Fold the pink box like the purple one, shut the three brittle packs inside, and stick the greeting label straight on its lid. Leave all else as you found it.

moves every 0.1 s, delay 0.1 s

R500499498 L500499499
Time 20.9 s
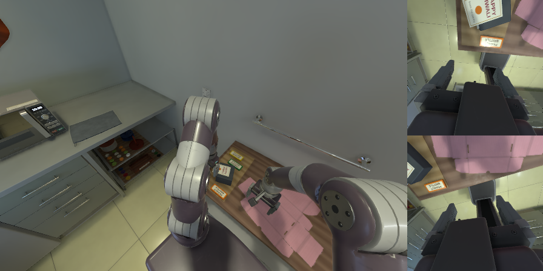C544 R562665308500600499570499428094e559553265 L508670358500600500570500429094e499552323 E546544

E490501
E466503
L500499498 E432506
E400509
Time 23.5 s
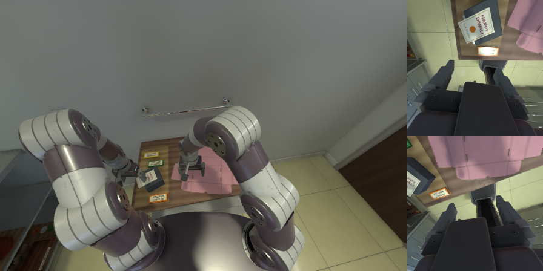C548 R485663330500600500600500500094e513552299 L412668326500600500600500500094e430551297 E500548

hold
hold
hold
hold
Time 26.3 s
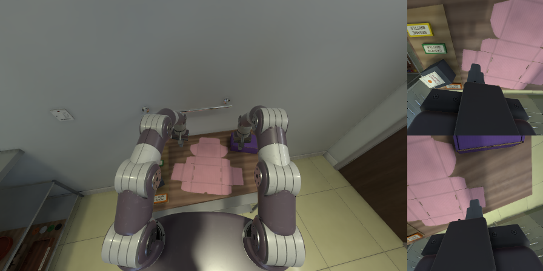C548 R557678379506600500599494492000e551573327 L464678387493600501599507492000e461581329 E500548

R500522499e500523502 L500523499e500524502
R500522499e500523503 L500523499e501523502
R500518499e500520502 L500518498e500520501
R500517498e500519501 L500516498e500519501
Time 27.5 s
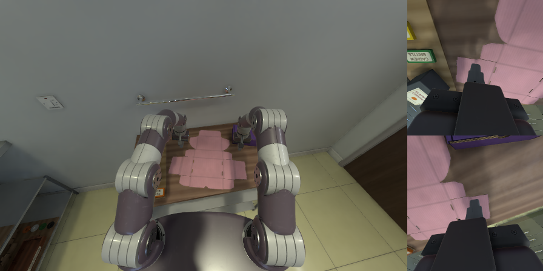C548 R557679379506600500599494492000e551575328 L464679387493600501599507492000e462583330 E500548

R500516499e499519501 L500515499e500518500
R500517499e500519501 L500516499e500519501
R500516499e499518501 L499516499e500519501
R500515499e499518501 L499515499e500518501
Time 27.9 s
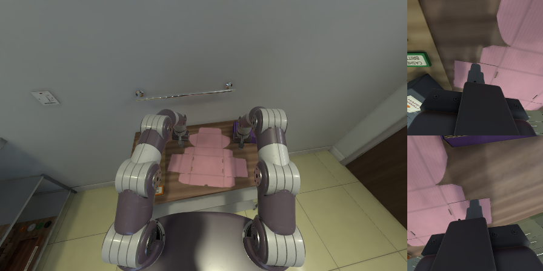C548 R557679379506600500599494492000e551575328 L464679387493600501599507492000e461583330 E500548

R499512499e499516500 L500512499e500516500
R499506499e499512499 L500507499e500512499
hold
hold
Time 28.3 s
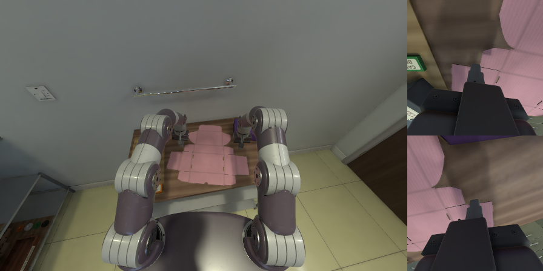C548 R557677379506600499599494492000e551573327 L464677387493600500599507492000e461581329 E500548

R500499499 L500499499
hold
hold
R498512501500501499500 L499509503
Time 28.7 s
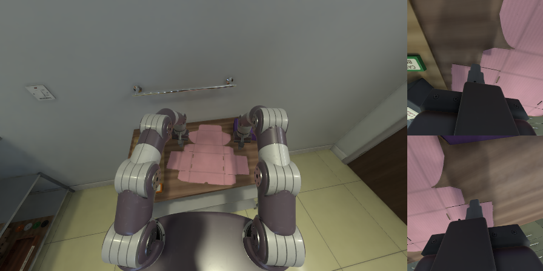C548 R557678379507600500599493492000e551573327 L464678387493600501599507492000e461581330 E500548

R496523502 L498519506
R496525502 L498522506
R497520501 L500519503
R498514499 L500514499
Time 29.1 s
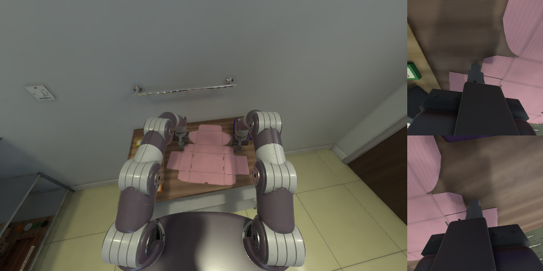C548 R556687380507600499599493491000e550580330 L464686389493600500599507492000e462589332 E500548

R499509498 L500509498
R500504499 L500504499
R500504499
hold
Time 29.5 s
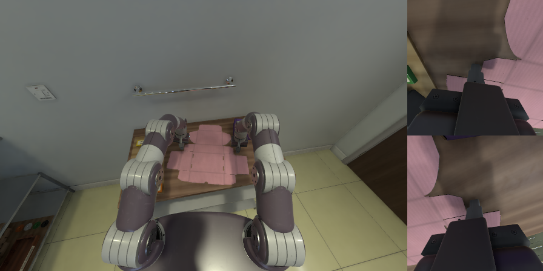C548 R555689381507600500599493491000e550582332 L464688390493600501599507492000e462590334 E500548

hold
R499503499 L501503499
R498502499 L502502499
R497501499 L506501498
R496501499 L511501498
R495501499 L511501498
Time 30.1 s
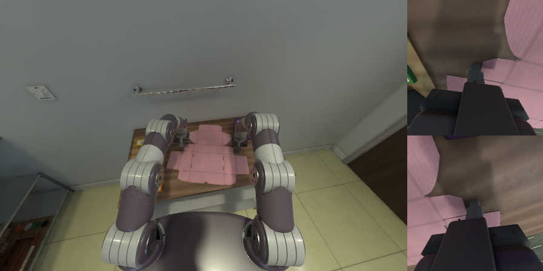C548 R555689380508600499599492491000e550582332 L465687390493600501599507492000e463590333 E500548

R494501499 L508501498
hold
hold
hold
